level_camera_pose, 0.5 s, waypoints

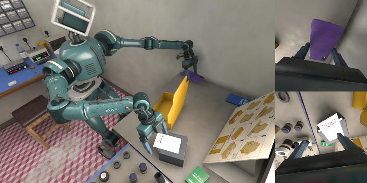R 12 592 355, 23 95 -20, 65 0 76, 105. L 307 655 895, 18 96 -23, 79 0 62, 74. Base. Camera 729, -8 65 76, 99 12 0
R503648339523595480565500576105 L577664474518596477579500562074 B500500500

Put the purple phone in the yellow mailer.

L552650460507596472597500526070
